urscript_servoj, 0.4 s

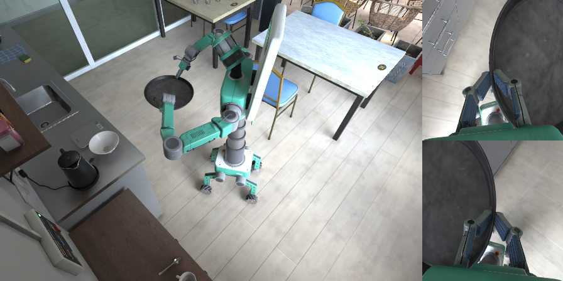R joints 89 52 99 124 73 69 84, 506 -170 1079, 47 34 -82, -5 -91 -41, 5. L joints 94 52 94 124 74 65 84, 508 171 1077, 46 -36 -81, 3 -91 42, 5. Torso joints 357. Base. Camera -109 1265 2305, 15 -59 -80, -97 -23 -1
servoj([1.5595, 0.9102, 1.7358, 2.1719, 1.2727, 1.2036, 1.4662]) # right
rq_move(245) # right
servoj([1.6368, 0.8989, 1.6418, 2.1610, 1.2886, 1.1409, 1.4710]) # left
rq_move(245) # left
set_torso([0.357])
set_base([0.000, 0.000, 0.0000])

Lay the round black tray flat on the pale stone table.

servoj([1.5609, 0.8983, 1.7358, 2.1678, 1.2753, 1.2032, 1.4633]) # right
rq_move(255) # right
servoj([1.6337, 0.9036, 1.6426, 2.1601, 1.2919, 1.1318, 1.4619]) # left
rq_move(254) # left
set_base([-0.103, -0.032, -0.2072])
